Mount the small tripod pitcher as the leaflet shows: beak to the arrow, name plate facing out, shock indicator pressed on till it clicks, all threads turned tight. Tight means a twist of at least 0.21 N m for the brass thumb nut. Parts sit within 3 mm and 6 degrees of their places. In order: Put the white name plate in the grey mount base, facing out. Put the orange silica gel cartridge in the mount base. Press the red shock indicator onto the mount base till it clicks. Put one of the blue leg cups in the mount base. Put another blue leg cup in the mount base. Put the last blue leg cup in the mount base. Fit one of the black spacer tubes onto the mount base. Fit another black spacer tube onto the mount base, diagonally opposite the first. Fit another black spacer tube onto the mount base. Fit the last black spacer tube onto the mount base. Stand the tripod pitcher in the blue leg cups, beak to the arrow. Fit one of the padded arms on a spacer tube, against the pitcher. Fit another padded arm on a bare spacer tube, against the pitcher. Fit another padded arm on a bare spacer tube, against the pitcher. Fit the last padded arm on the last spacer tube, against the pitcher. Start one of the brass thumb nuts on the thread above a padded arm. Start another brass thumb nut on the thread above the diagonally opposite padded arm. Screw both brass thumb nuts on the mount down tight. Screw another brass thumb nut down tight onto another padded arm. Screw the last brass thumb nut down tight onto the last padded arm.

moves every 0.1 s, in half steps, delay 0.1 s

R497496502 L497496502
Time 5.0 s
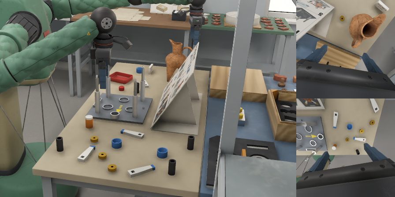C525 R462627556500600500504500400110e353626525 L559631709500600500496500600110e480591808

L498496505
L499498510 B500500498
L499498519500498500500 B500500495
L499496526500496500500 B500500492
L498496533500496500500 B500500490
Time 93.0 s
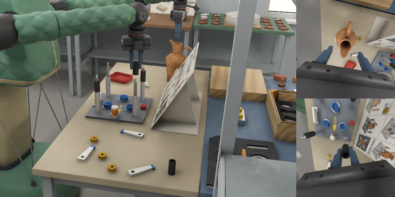C525 R489631602500600500598500522022e381578535 L540628723499600500477500403078e488598836

R498524501
R498524501
R496526502e513512502
R496526502e510510501
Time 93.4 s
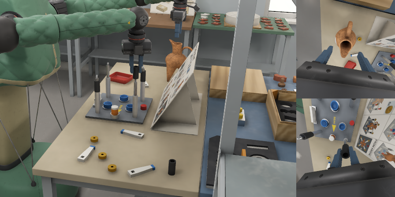C525 R489636602500600500598500522022e382580535 L540628723499600500477500403078e488598836

R498528501e515514503
R500534500e514518501
R498546501e513522500
R498550501e512526498
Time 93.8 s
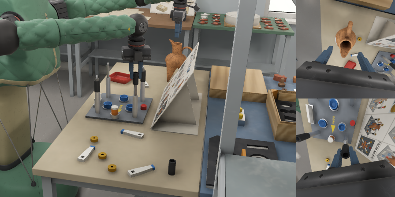C525 R489642602500600500598500522022e382582534 L540628723499600500477500403078e488598836

R498546501e516524500
R497536499e514518501
R496524502
R498512501
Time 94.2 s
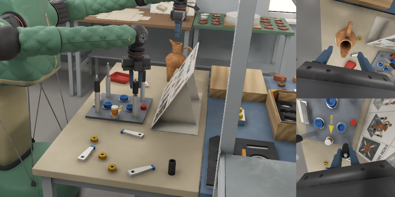C525 R489653602500600500598500522022e383586534 L540628723499600500477500403078e488598836

hold
hold
hold
hold
R498498501502500499513
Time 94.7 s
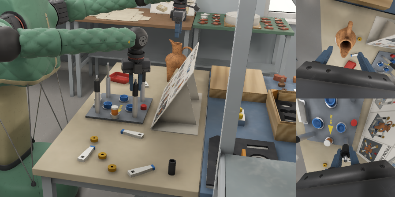C525 R489654602500600500598500522022e383587534 L540628723499600500477500403078e488598836

hold
hold
hold
R498490501
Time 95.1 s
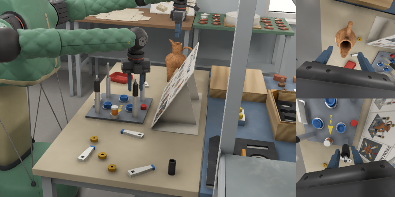C525 R489655602500600501598500522035e383587534 L540628723499600500477500403078e488598836

R498476501
R498454501
R497430499e508476510
R501422493500502500500e505472509
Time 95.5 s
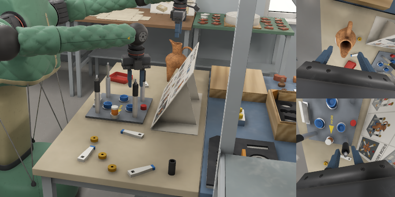C525 R489648602500600501598500522035e382586534 L540628723499600500477500403078e488598836

R506430478498508501500e507478508
R514456456500518500500e505492504
R524480428500526500500e503502501
R532500408500532500513e504512498
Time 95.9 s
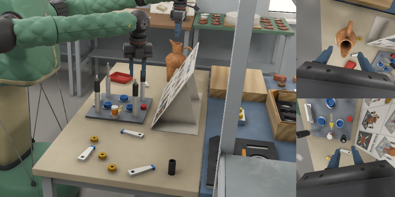C525 R491637596500600501599500513035e380581534 L540628723499600500477500403078e488598836

R535516397500538500500e505518497
R533528398499538498500e511522499
R534534399497538499500e514520501
R535540401497538499500e523522504
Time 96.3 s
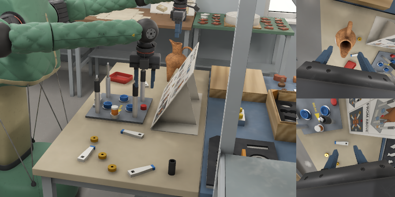C525 R499641574500600501599500487048e378583533 L540628723499600500477500403078e488598836

R534540404500536500500e525524504
R535544401500536500500e529522507
R533544402497536499500
R535544401497538499500
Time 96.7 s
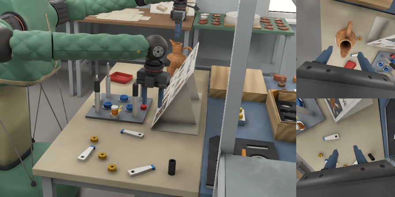C525 R507650553500600501592501461048e380587533 L540628723499600500477500403078e488598836

R534540404497536499500
R534542404499536498500e548524517
R534540404499536498500
R532538405497536499500
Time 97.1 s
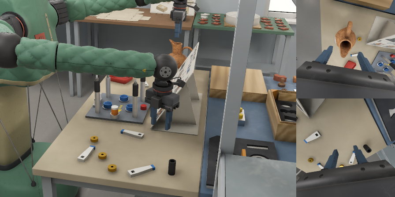C525 R514660532500600501578501438048e386592534 L540628723499600500477500403078e488598836

R533536407497536499500
R531532415497532499500
R524524432497526499500e566526533
R517516452499520498500
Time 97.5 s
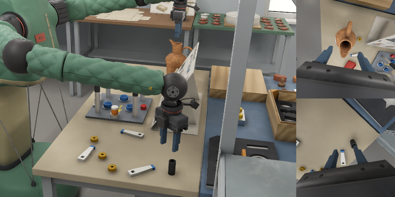C525 R521668513500600500561501421048e395597538 L540628723499600500477500403078e488598836

R510510472499512498500
R505506488
R503500496497502499500
hold
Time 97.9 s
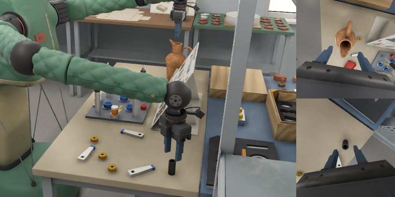C525 R523671507500600500555500416048e400599540 L540627723500600500477500403078e488598836

hold
R499496503500500500500
hold
R497504504
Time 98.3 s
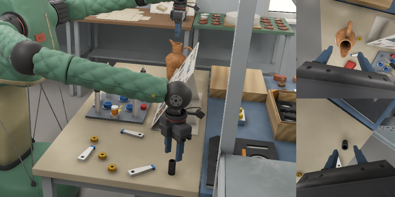C525 R523671507500600500554500416048e400599540 L540628723499600500477500403078e488598836

R496516505
R496532505
R497542504
R499542503
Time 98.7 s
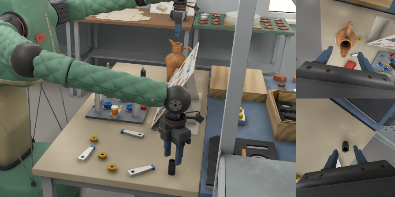C525 R523676507500600500554500416048e400601540 L540628723499600500477500403078e488598836

R499530503
R497514504
hold
hold
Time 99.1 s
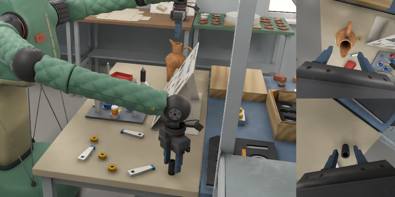C525 R523682507500600500554500416048e401605540 L540628723499600500477500403078e488598836

R498496501500500500460
R498496501500500500460
R499496503500500500460
hold
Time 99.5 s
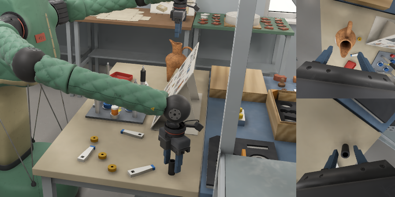C525 R523682507500600500554500416038e401605540 L540628723499600500477500403078e488598836

R497496504500500500472
hold
hold
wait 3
R497482504e522496515
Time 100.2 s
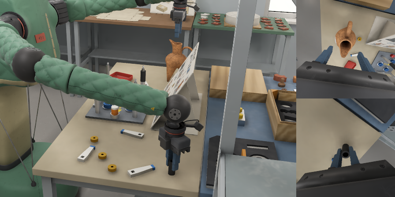C525 R523682507500600500554500416022e401605540 L540628723499600500477500403078e488598836

R494466510500502500500
R485448531500506500500
R472440554500512500500
R461434578500516500500
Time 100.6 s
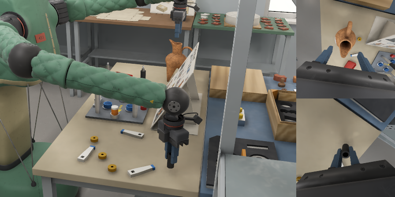C525 R521675511500600500552500415022e399601539 L540628723499600500477500403078e488598836

R454440596500520500500e462470484
R451446602501520502500e466470489
R450450605501520502500e470474491
R449452607501522502500e473480492
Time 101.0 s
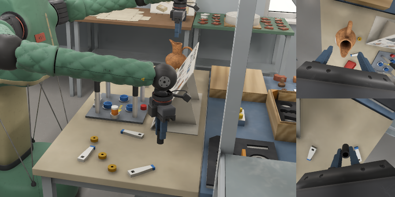C525 R512664531500600499539499408022e386593534 L540627723499600500477500403078e488598836

R451454607503522501500e479480495
R450454605503522501500
R449454607501522502500
R449454610501522502500
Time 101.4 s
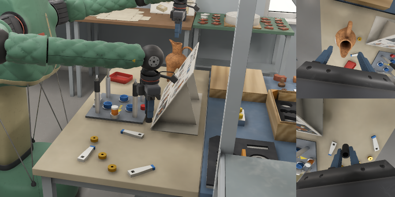C525 R502655552500600499524499403022e377588531 L540628723499600500477500403078e488598836

R449456610501522502500e497478504
R449458610503524501500e498474505
R449456610503524501500
R448458608501522502500
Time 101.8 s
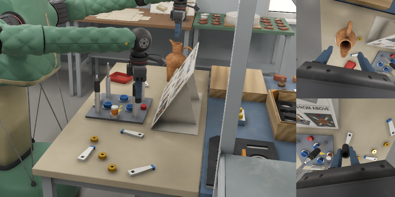C525 R491646575500600500508500400022e372583531 L540628723499600500477500403078e488598836

R449460607501522502500
R449462610500522500500e518474513
R450462609500522500500e519468515
R450464609503522501500e526468518
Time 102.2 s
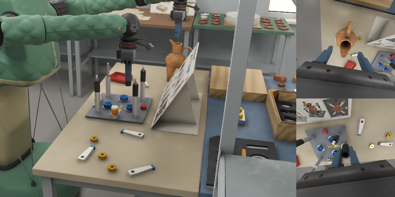C525 R481639597500600499492499400022e371578532 L540628723499600500477500403078e488598836

R447466611503524501500e529468520
R448468608501522502500e533468523
R447470611500522500500e539468526
R449474610501522502500e543466529
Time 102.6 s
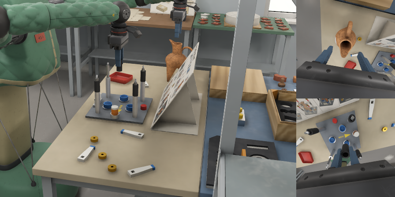C525 R470632620500600499475499403022e375570535 L540628723499600500477500403078e488598836

R449474610501522502500e546458534
R452478599503522501500e542460536
R457484588502518499500e541468533
R465492569500514500500
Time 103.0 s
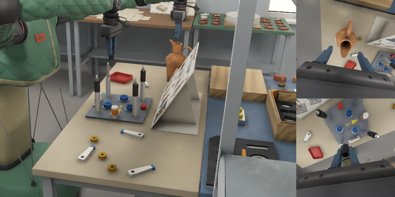C525 R460628641500600500460500408022e381561542 L540628723499600500477500403078e488598836

R475500550500510500500
R488510525503506501500
R495514507
R497512499
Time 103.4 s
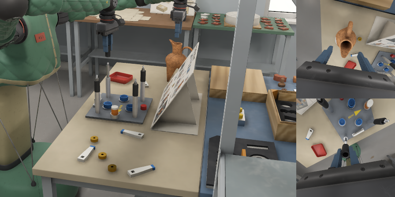C525 R456629650500600500454500411022e387558546 L540628723499600500477500403078e488598836

hold
hold
hold
R497498499
hold
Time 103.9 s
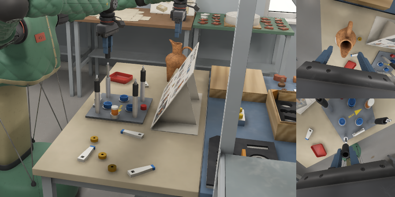C525 R456630650500600500454500411022e387558546 L540628723499600500477500403078e488598836

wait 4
R497498499
hold
hold
R497508499499500498500
R497518499
R497524499
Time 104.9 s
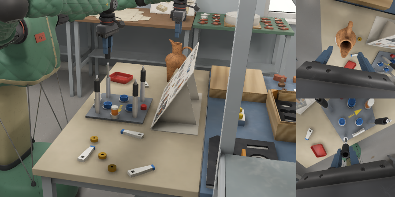C525 R456631650500600500454500411022e387558546 L540628723499600500477500403078e488598836

R497526499
R497526499
R497526499e513510502
R497530499
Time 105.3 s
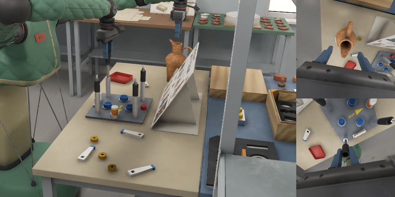C525 R456638650500600500454500411022e389561545 L540628723499600500477500403078e488598836

R497534499
R497544499
R497550499
R497546499
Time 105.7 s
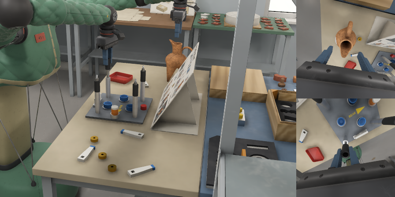C525 R456645650500600500454500411022e391564545 L540628723499600500477500403078e488598836

R497536499
R498524501
R498512501e512506505
R497504499
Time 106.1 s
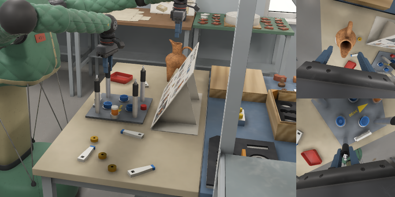C525 R456654650500600500454500411022e393568545 L540628723499600500477500403078e488598836

hold
hold
hold
R497498499500500500513 L497512499
